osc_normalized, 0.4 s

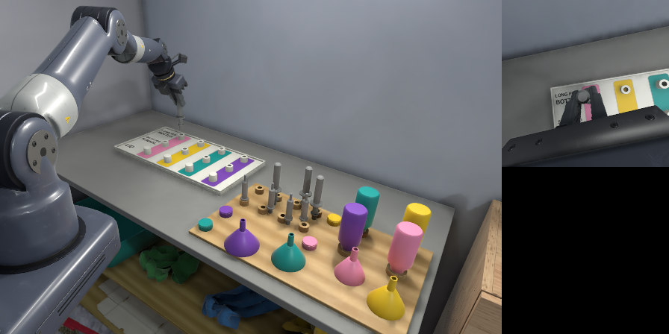R 831 28 923, 47 -15 -87, -30 -95 0, 17. Base. Camera -334 -432 1326, 87 14 -47, 18 -98 4

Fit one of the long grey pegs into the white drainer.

[0.016, 0.006, -0.113, 0.000, 0.000, 0.000, 1.00, 0.000, 0.000, 0.000]
